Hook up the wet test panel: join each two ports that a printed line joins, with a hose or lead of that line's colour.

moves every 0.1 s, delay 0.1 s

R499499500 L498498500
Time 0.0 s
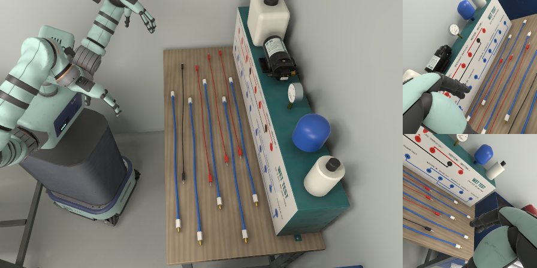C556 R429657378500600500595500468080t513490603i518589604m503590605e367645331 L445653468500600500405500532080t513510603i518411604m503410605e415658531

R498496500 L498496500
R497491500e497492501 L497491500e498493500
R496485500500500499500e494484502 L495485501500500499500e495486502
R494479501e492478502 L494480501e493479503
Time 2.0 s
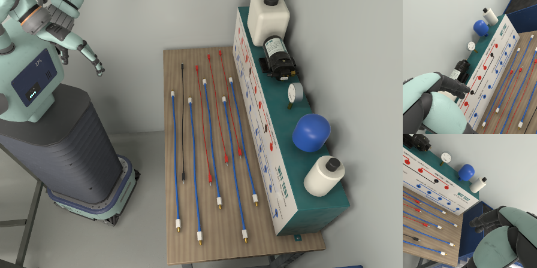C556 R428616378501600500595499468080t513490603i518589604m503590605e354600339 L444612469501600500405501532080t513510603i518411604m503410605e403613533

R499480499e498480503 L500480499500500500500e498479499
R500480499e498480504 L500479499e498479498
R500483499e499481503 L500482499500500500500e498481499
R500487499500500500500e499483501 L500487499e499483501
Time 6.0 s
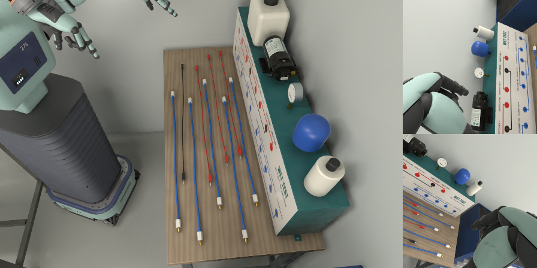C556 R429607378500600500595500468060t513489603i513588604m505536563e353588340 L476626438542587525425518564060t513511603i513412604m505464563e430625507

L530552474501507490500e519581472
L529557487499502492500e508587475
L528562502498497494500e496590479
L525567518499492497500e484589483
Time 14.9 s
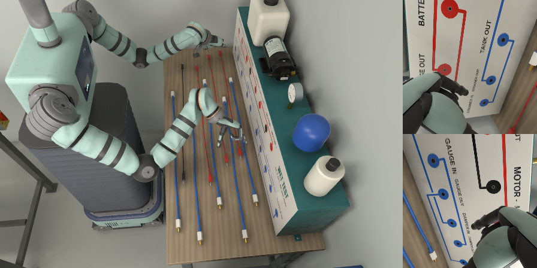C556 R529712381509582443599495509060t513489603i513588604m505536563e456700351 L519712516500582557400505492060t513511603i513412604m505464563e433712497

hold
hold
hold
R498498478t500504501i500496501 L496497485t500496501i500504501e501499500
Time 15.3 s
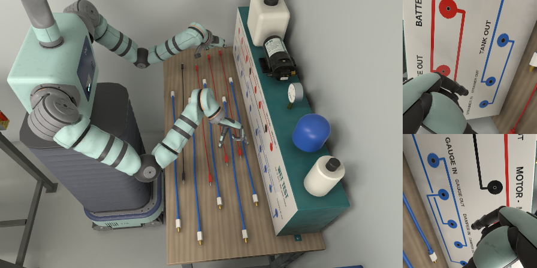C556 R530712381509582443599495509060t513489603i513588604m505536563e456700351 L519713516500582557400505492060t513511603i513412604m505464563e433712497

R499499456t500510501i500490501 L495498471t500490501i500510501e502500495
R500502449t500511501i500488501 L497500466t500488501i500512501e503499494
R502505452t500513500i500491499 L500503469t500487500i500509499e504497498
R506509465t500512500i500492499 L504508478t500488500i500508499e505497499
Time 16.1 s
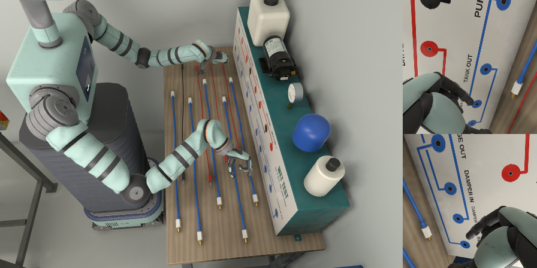C556 R538723354509582443600495509021t513516605i513562605m505536563e452696332 L526723498499582558401505491020t513484605i513438605m505464563e437709495

R525530499500499499500t500507500i500495500 L525531500t500496500i500505500e515487501
R524530500t500503500i500496500 L525530501t500497500i500504500
R522528501t500503499i500495499 L523527501t500497499i500506499
R513516501t501518494i502480494m500500498 L514516501t501481494i502520493m500500498
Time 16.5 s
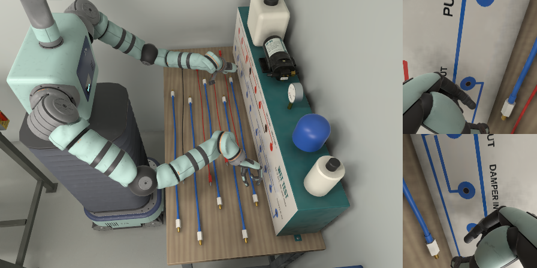C556 R549737353509582443599495509012t513522604i513557605m505536563e457694340 L537737498499582558401505491012t513479605i513444605m505464563e444703494

Rt500505499i500495499m500500499 Lt500496499i500504499m500499500
Rt501514496i502487496m500500498 Lt501486496i502512496m500500498
R498498501t499491503i498510503m500500501 Lt499508503i498489504m500500501
Ri499509502
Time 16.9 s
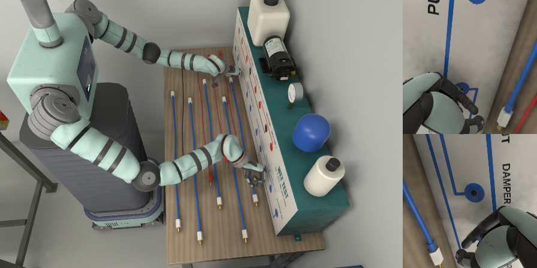C556 R551739353510582443599494509000t514533602i514546603m505536561e458694341 L538738498499582558400505492000t514468602i514454603m505464561e445703494

hold
Li500496500
Lt500502500
R499498501 L499499501
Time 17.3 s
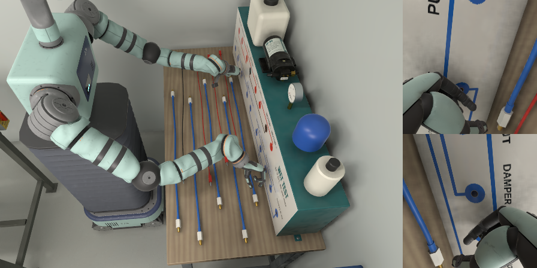C556 R551739353510582443599494509011t512523605i513555605m505536562e458694341 L538739498499582557400505492010t512477605i513445605m505464562e445703494

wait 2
L499498500
hold
R498505500 L500505499
R498518499500501500500 L502517498500499500500
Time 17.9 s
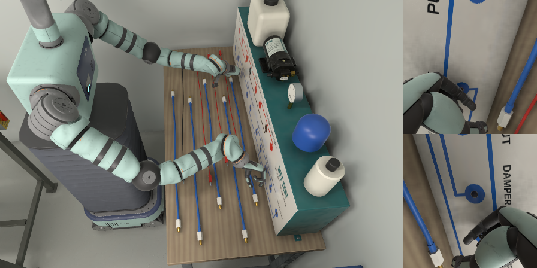C556 R551739353510582443599494509011t512522605i513556605m505536562e458694341 L539739498500582557400505492011t512477604i513444605m505464562e445702494

R498524499 L502523498
R499520500500501500500 L501521498
R499515500 L500515498
R498511500 L499512499
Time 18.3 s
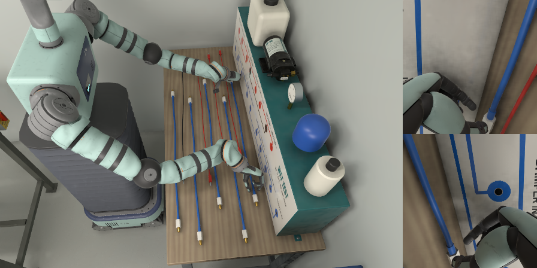C556 R551749353509582443600495508011t512522605i513556605m505536562e458696345 L540749497499582558401505491011t512477604i513444605m505464562e447701491

R498507500 L498508501
hold
hold
hold
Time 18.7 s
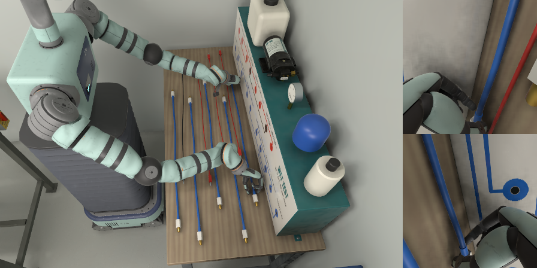C556 R551752353509582443600495508011t512522605i513556605m505536562e458696346 L540752497499582557401505491011t512477604i513444605m505464562e447701490

hold
hold
R498498500 L498498499
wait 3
R499498500t500507500i500497501 Lt500495500i500504500
hold
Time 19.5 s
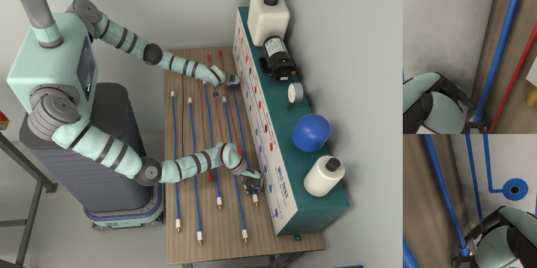C556 R551752353509582443600495508010t512523605i513555605m505536562e458696346 L540752497499582557401505491010t513477604i513445605m505464562e447701490

Ri500496500 Lt500495500
Rt500506500i500493500 Lt500495500i500504500
Rt500505500i500493500 Lt500496500i500504500
Rt500506500i501493500 Lt500495500i500504500
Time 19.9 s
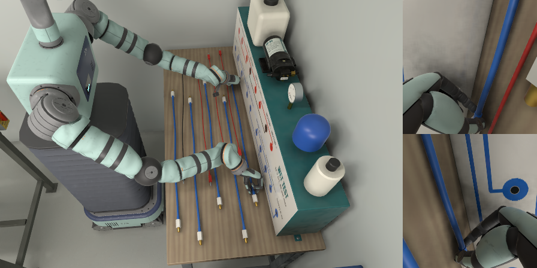C556 R551752353509582443600495508001t512530605i513550606m505536562e458696346 L540752497499582557401505491001t513471605i513450605m505464562e447701490

Rt501506498i501494498 Lt500498500i500502500
Rt501512496i502487496m500500498 Lt501495498i501504498m500500499
Rt502517494i503483494m500500497 Lt501491497i502509497m500500497
Rt501515495i503484495 Lt501486495i502513495
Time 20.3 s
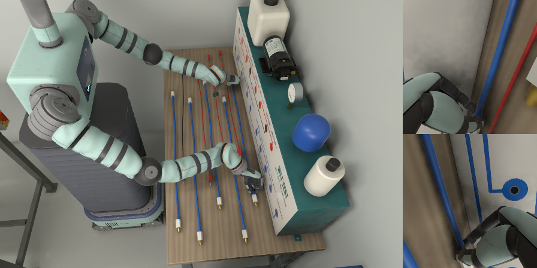C556 R551752353509582443600495508000t513531605i513549606m505536561e458696346 L540752497499582557401505491000t513469604i514450605m505464561e447701490

R498495500t501511497i502488497m500500497 L498495500m500500497
R497488501t500510497i501490497m500500497 L497488499m500500497
R494479502 L495479497
R490470504i501490497m500500498 L491470496m500500497
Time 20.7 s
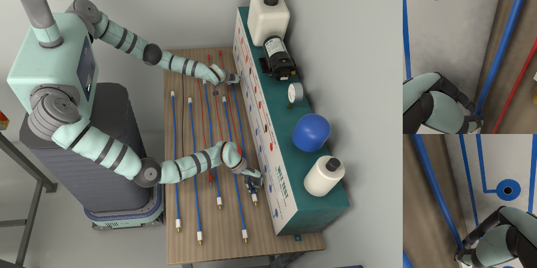C556 R550749353509582443600495508000t513530606i514548607m505537558e458696345 L539749496499582557401505491000t513469604i513451605m505463558e446701491

R490472503t501512497m500501498e498497489 L491473497
R494486501t501513496i502488496 L495486499
Rt501515495i502487495m500500498 L498496500501499500500m500500498
R500499501t501511497i502490497
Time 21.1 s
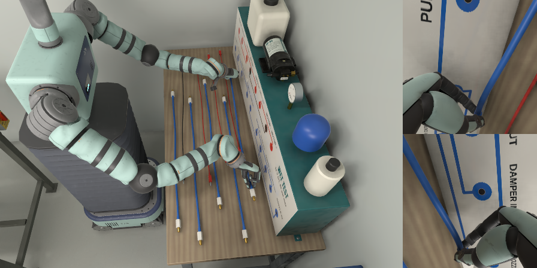C556 R547741354509582443600495508000t513531606i513549607m505537555e456696340 L537741495499582558401505490000t513469604i513451605m505463556e444704492

hold
Lm500499498
Rm500500501
hold
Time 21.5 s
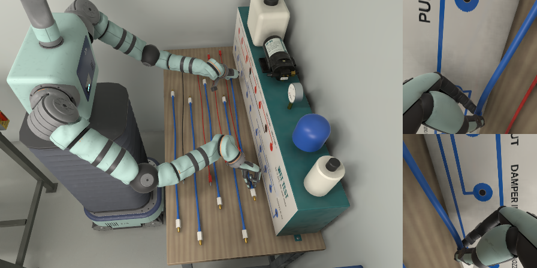C556 R547741354509582443600495508000t513531606i514549607m505537554e456696340 L537741495499581558401505490000t513469604i513451605m505462553e444704492

hold
R478491500500497500500 L478491496500503501500e484514509
R457483500500494501500 L457483492501506502500
R449479499500493501500t500511496i501488496 L448480492501507502500
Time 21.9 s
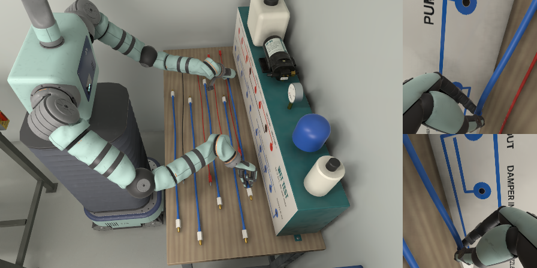C556 R539738354511582444599495513000t513531606i514549607m505537555e449699332 L528738493500581558400504495000t513469604i513451605m505462553e436710495

R448479499500493500500t500513496i501487496m500500499 L447480492501507502500
R450481500500493500500t501514495i502486495e470504471 L449482492502507502500
R452482500500493501500t501515495i502485495m500501498e472500473 L452482492502507503500
R455481502499493502500t502516494i503484494e475499478 L455481491502506503500e473512499
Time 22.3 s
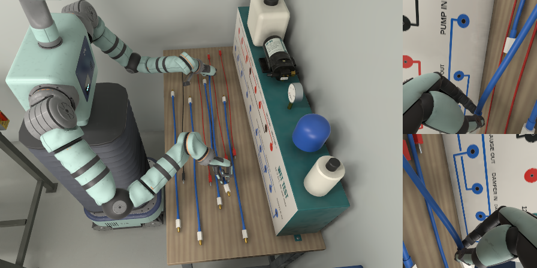C556 R519730354517582446597495523000t513531606i514549607m505537555e438701322 L508730490505580559400502505000t513469604i513451605m505462553e423718496

R460479504499492501500t501518494i502482493 L460479489502507503500e482506504
R473478509500489501500m500500499 L475478487502510504500e495501504
R488477514500486502500 L491478486503513505500
R500476518500484502500 L502477483503516506500
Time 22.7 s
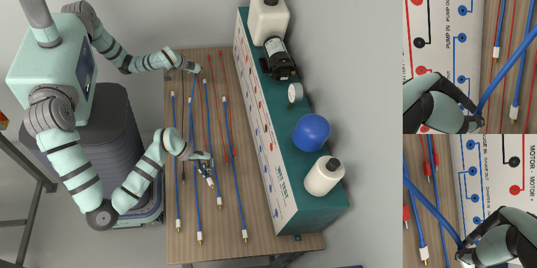C556 R505720358526582449591496540000t512531605i513549607m505538553e430698312 L495720484511578561403496522000t513469604i513451605m505462553e416721497

R506474521500483502500 L509474480503517506500e525491495
R507473522500482501500 L511474479503516505500e530486499
R507475521500484501500 L510475481503515504500e526487496
R503483513500490501500 L505484489502510503500
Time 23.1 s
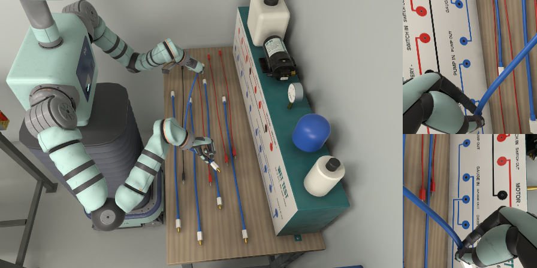C556 R509710367536583457578499562000t512532605i513549607m505538553e437691312 L500710475520577561412487545000t513469604i513451605m505462553e427716495

L501494497500503501500
hold
R499498501
hold
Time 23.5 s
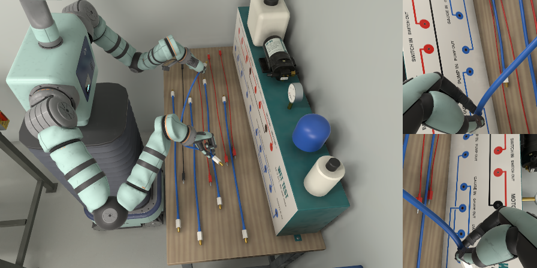C556 R509708368537583458576499565000t512532606i513549607m505538553e438690311 L500708474521577561413486548000t513469604i513451605m505462553e428716494

hold
R499499501 L499499501
R499499501 L499499502
R499499501
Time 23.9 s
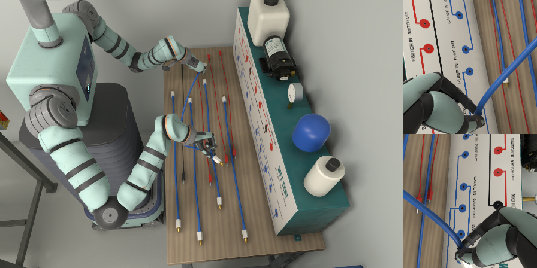C556 R509708368537583458576499565000t512532605i513549607m505538553e438690312 L501708474521577561413486548000t513469604i513451605m505462553e428716494

hold
hold
hold
B501501501
B504509511
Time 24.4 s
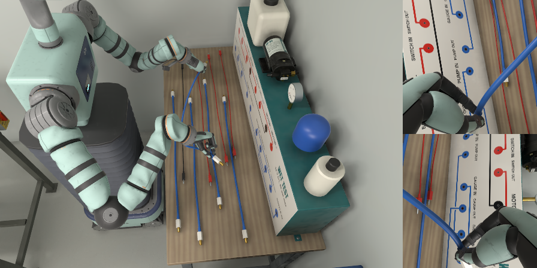C556 R509709369537583458576499565000t512532606i513549607m505538553e438691312 L501708474521577561413486548000t513469604i513451605m505462553e428716495

B509522527
B515535543
B518543552
B518544552
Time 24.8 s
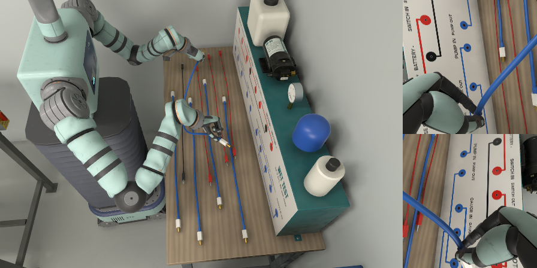C556 R518709392541583462569498572000t512532606i513549607m505538553e450691326 L499708496515576563409486539000t513469604i513451605m505462553e425716508

B516538544
B510525530
B504510513
hold
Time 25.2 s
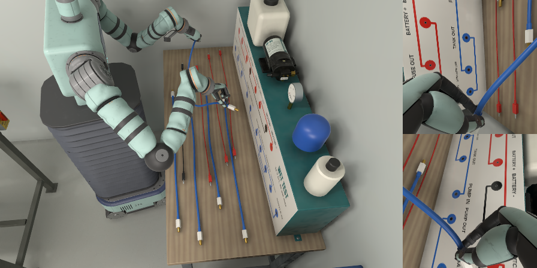C556 R525708426545583466561500580000t512532605i513549607m505538553e467690352 L493709527508577563405487528000t513469604i513451605m505462553e418716529

R500500492
hold
R501499507500500500500
hold
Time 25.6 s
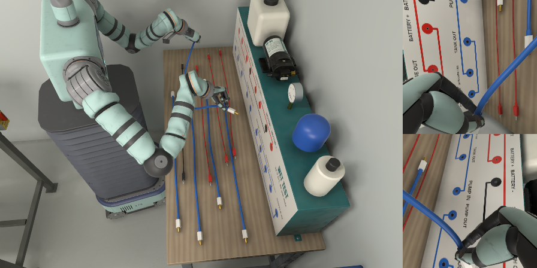C556 R525709423545583467561498579000t512532605i513549607m505538553e467691353 L494708524508577564405486528000t513469604i513451605m505462553e418716529

R498497502
hold
hold
hold
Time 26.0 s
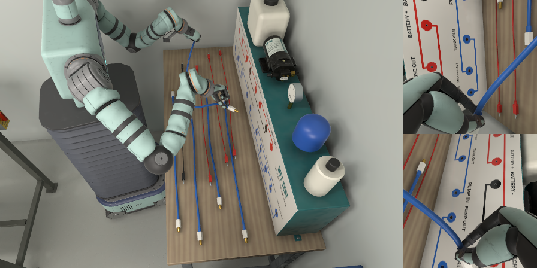C556 R525709423545583467561498579000t512532605i513549607m505538553e467691352 L494708525508577564405486528000t513469604i513451605m505462553e418716529

hold
R498502524500495500500 L503504506501507502500
R497506546500490501500 L507509510502514503500
R496507554500488501500 L509511512501516504500
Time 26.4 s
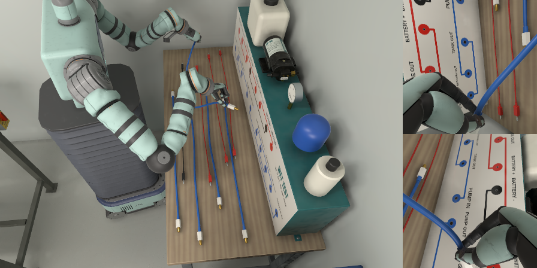C556 R525710430546583470557498582000t512532605i513549607m505538553e468692355 L495710526511576564408484535000t513469604i513451605m505462553e418715532

R496507553500487501500 L509510512501516504500
R496507552500487501500 L509509511502516504500
R496507551501488501500 L509509510502516504500
R496507551501488501500 L509510510501516504500
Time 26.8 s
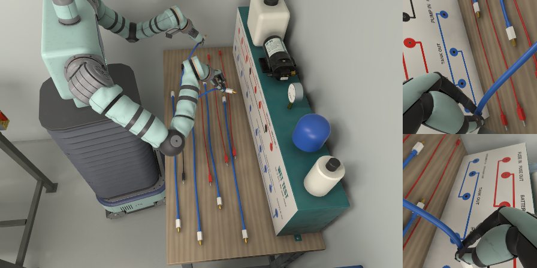C556 R524714454550584478540500592000t512532605i513549607m505538553e475695371 L500715531521575562420477556000t513469604i513451605m505462553e416711543

R497507551501488501500 L509510510501516504500
R497507552501487501500 L509510511502516504500
R497508551501487501500 L509510511502516504500
R498510547501488501500 L510510509502516504500
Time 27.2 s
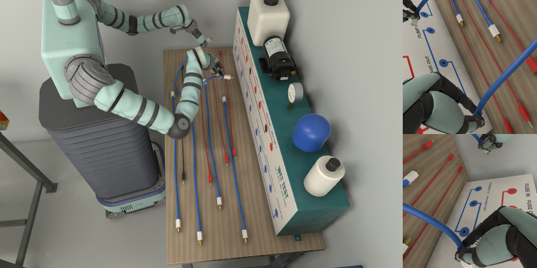C556 R523719480551585489520500598000t512532605i513549607m505538553e480695392 L506721536533575557441469574000t513469604i513451605m505462553e416705552

R501511541501488501500 L512510508502516504500
R499498499500500500500 L499499500500500500500
hold
hold
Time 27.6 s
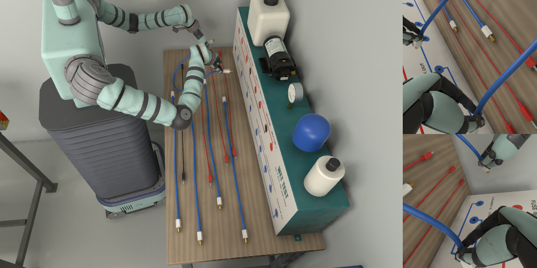C556 R523720484551585492516500599000t512532605i513549607m505538553e481694396 L507722536534575556445468577000t513469604i513451605m505462553e416705552

L499500501
hold
hold
L500499501
Le501507491
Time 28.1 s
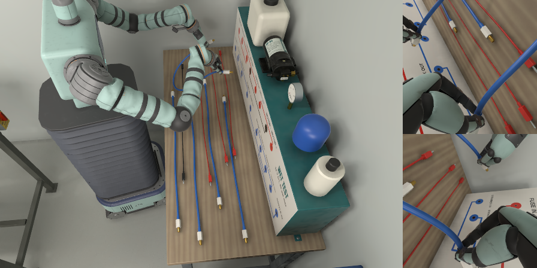C556 R523720485551585492516500599000t512532605i513549607m505538553e481694396 L507723536534575556445468577000t513469604i513451605m505462553e416705552

Le501515479
Le502518472
Le503516471
Le502510480
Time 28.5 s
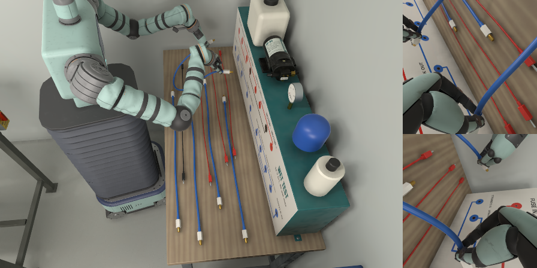C556 R523720485551585491516500599000t512532605i513549607m505538553e481694396 L507723537534576555445468577000t513469604i513451605m505462553e417712542

hold
L499498499
hold
hold
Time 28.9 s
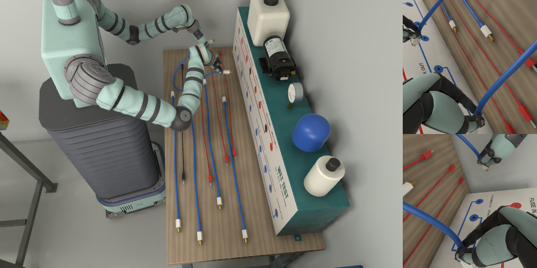C556 R523720485551585492516500599000t512532606i513549607m505538553e481694396 L507723537534576556445468577000t513469604i513451605m505462553e417712540

hold
Le502504489
Le504509477
Le505509472
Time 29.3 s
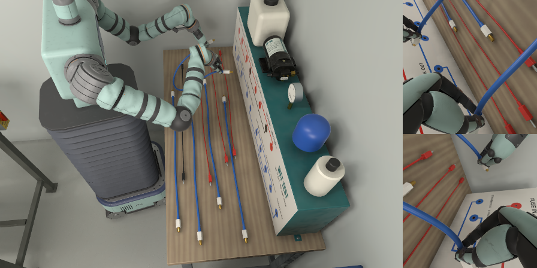C556 R523720485551585491516500599000t512532606i513549607m505538553e481694396 L507723537534576556445468577000t513469604i513451605m505462553e418714535

Le504505479
hold
hold
hold
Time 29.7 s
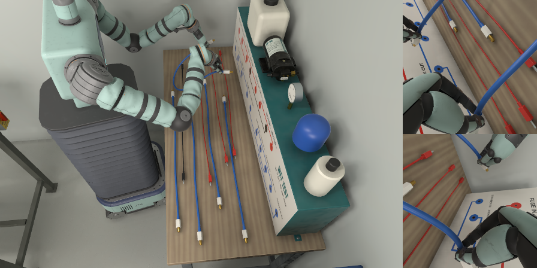C556 R523720485551585492516500599000t512532606i513549607m505538553e481694396 L507723536534576556445468577000t513469604i513451605m505462553e418716529

B500503495
B501511481
B503522464
B504529451
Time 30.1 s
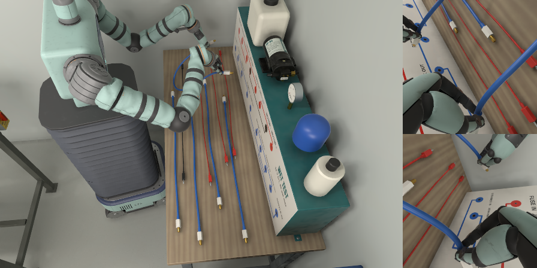C556 R524720482551585490520500598000t512532606i513549607m505538553e477694396 L510722534536575555448467579000t513469604i513451605m505462553e422716533

B505532447
B504529452
B503522464
B501511482
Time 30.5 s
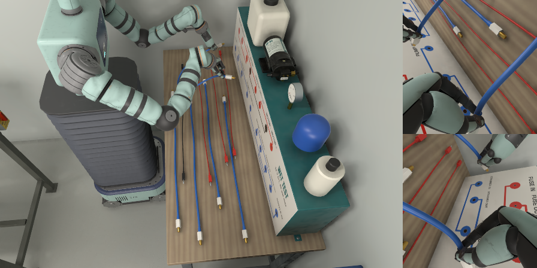C556 R526720477549585481534501594000t512532605i513549607m505538553e467694396 L520723530544576548461468586000t513469604i513451605m505462553e432716540

hold
hold
hold
hold
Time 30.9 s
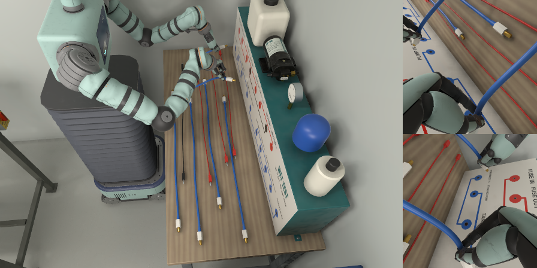C556 R526720474548585481536500593000t512532605i513549607m505538553e466694396 L521722528545575548462468587000t513469604i513451605m505462553e433716540

hold
hold
hold
hold
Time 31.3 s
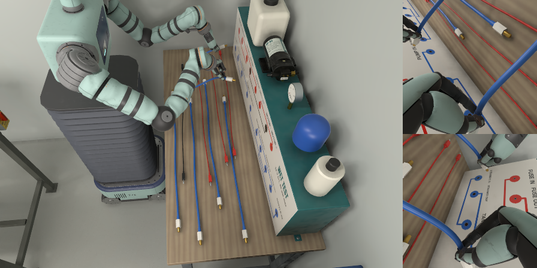C556 R526720475548585481536501593000t512532605i513549607m505538553e466694396 L521723529545576548462468587000t513469604i513451605m505462553e433716540

R496498513500492500500 L497496506498504501500
R494499529500485500500 L496494515496508502500
R494500535501483501500 L497495520495509502500
R496502533501483501500 L499498519495509502500
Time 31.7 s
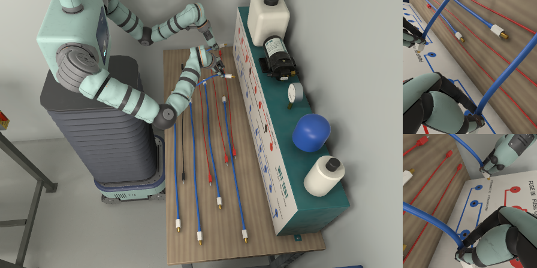C556 R524720483550586488522501598000t512532605i513549607m505538553e469692401 L520722532547578541470471591000t513469604i513451605m505462553e433715545

R499505526500484500500 L501501516496508502500
R502509518500486500500 L503506512497507502500
R507515510501490501500 L507513510497506501500
R511521507501492501500 L511520510497505501500
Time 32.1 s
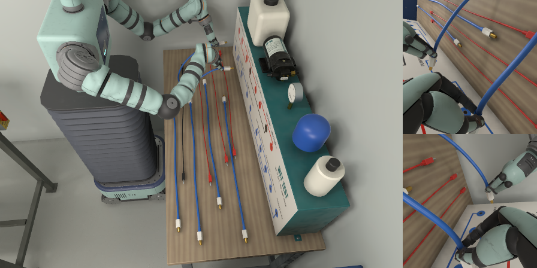C556 R525724494551586500499501600000t512532605i513549607m505538553e471689408 L521724539549582530482476595000t513469604i513451605m505462553e434713549

R513524504501493500500 L513524510498504501500
R513522503500494500500 L513523508498504501500
R508513501500496500500 L507513504
L501502500
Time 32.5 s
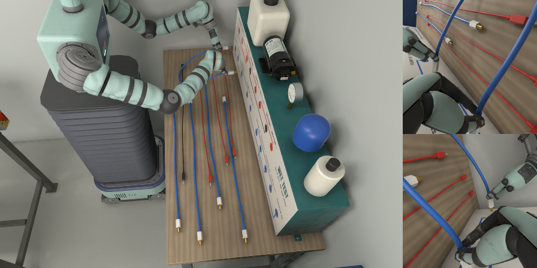C556 R531735497550587505489500599000t512532606i513549607m505538553e470689413 L527735543549584524489479597000t513469604i513451605m505462553e436711550

hold
hold
hold
hold
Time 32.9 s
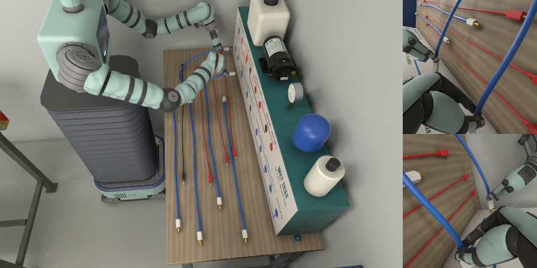C556 R531735497550586506489500599000t512532605i513549607m505538553e470689413 L527735543549584524488479597000t513469604i513451605m505462553e436711550

R499499499 L500498498
R498498498 Le503500495
hold
hold
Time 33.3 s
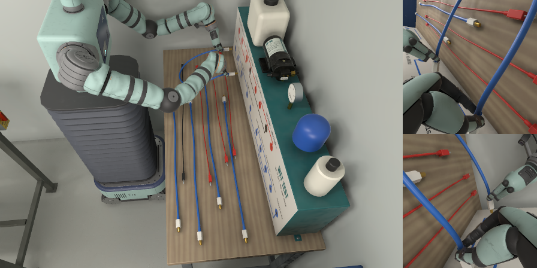C556 R531735496550586506489500599000t512532605i513549607m505538553e470690413 L528735543549584524488479597000t513469604i513451605m505462553e436711549

hold
L499498499
R502498499500501500500 L502497500500501500500
R506498500500503500500 L506496502500503500500
